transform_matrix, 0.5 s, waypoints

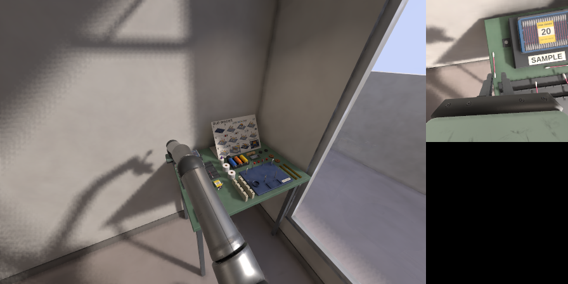R 830 33 50, 38 -3 -92, -7 -100 1, 18. Base. Camera 14 113 719, 77 -35 -53, -41 -91 0
matrix: 0.921 -0.069 0.383 0.830 -0.062 -0.998 -0.032 0.033 0.384 0.006 -0.923 0.050; gripper: 0.018
base: 0.000 0.000 0.000

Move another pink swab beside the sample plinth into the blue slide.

matrix: 0.919 -0.069 0.388 0.851 -0.065 -0.998 -0.025 0.038 0.389 -0.002 -0.921 0.049
base: -0.001 0.000 0.000
